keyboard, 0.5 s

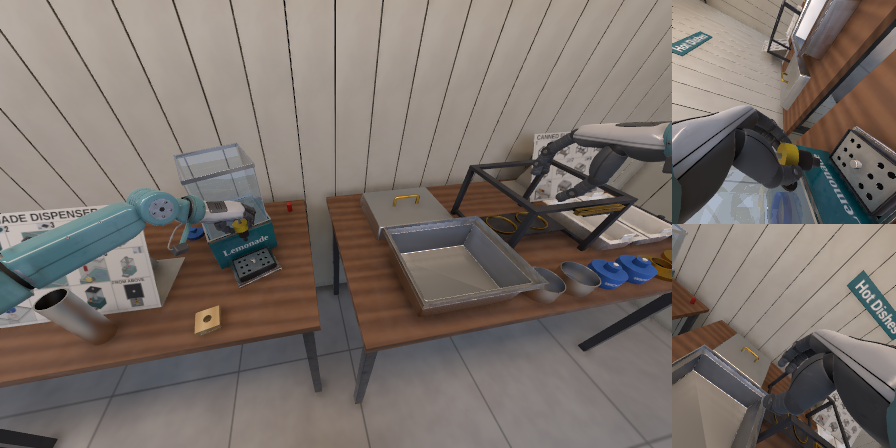R 389 201 356, -5 95 30, -15 -31 94, 47, tips 15 16 125, 21 78 126, 4 78 125. L -273 421 484, -5 90 44, -86 18 -47, 33, tips 15 -23 124, 21 -70 125, 4 -72 126. Base. Head 6 40. Camera 604, 0 65 76, 100 0 0

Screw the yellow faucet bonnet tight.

L> a3 e27 x15
